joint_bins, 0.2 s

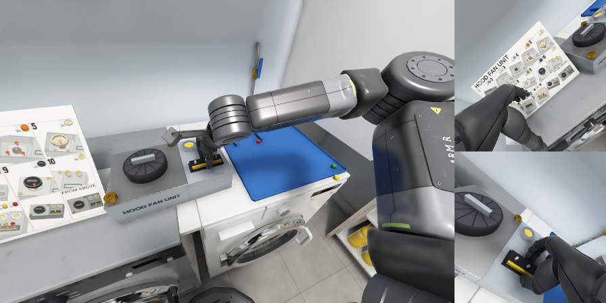R joints 128 38 -109 123 72 -71 87, 469 -95 113, 2 2 -100, 100 5 2, 36, tips 15 21 124, 23 72 125, 6 72 126, -10 40 66, -21 39 59. L joints 125 100 -76 124 97 -92 20, 331 422 204, 0 0 -100, -100 9 0, 96, tips 15 12 123, 21 -106 124, 4 -106 125, -13 -107 122, -28 -104 102. Torso joints 205. Base. Head -20 35. Camera 141 -29 446, 69 -28 -67, -34 -94 5

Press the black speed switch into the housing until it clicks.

128 128 128 129 127 128 129 96 128 128 128 128 128 128 128 128 128 128 128 128 128 128 128 128 128 128 128 128 128 128 255 128 128 128 128 128 128 128 128 128 128 128 128 128 128 128 128 128 128 128 128 128
